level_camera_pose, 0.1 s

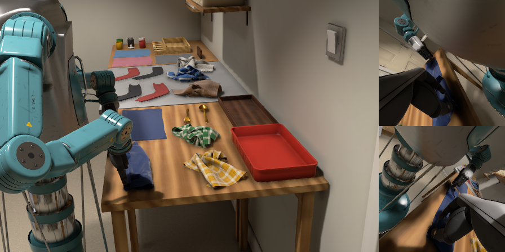R -207 571 1073, 13 99 3, -19 0 98, 15, tips 15 26 124, 15 68 125, 7 44 74. L -266 569 1308, 12 99 4, -33 0 94, 15, tips 15 -26 124, 15 -68 126, 6 -43 74. Base. Camera 603, -1 37 93, 100 3 0
R448643518513599503481500598015t500500500i500500500m500500500 L433642577512599504467500594015t500500500i500500500m500500500 B500500500

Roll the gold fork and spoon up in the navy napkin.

R448645518514599503481500598015 L433645576513599505464500593014m500501500
